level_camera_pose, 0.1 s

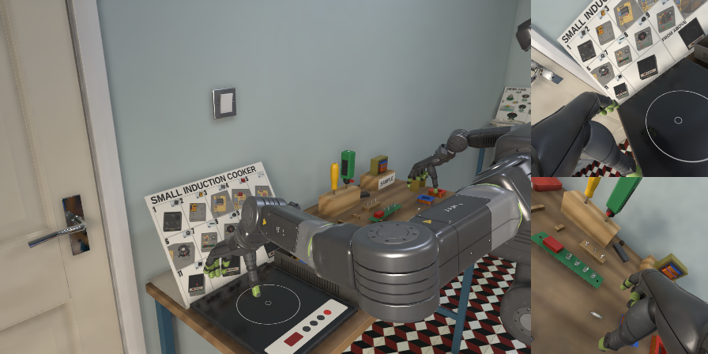R 592 531 1421, 0 100 0, -76 0 65, 61, tips 15 -6 124, 15 97 125, 6 44 74, -10 41 66, -21 39 59. L -70 492 750, 0 100 0, 70 1 -71, 96, tips 15 12 123, 21 -106 124, 4 -106 125, -13 -107 122, -28 -104 102. Base. Camera 627, -1 32 95, 100 2 0
R648633605500600500424500565061t500500500i500500500m500500500r500500500l500500500 L483623437500600500570501429096t500500500i500500500m500500500r500500500l500500500 B500500500

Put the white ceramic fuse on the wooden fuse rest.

R648640606500600500424500565046t500512497i500488491r500500499
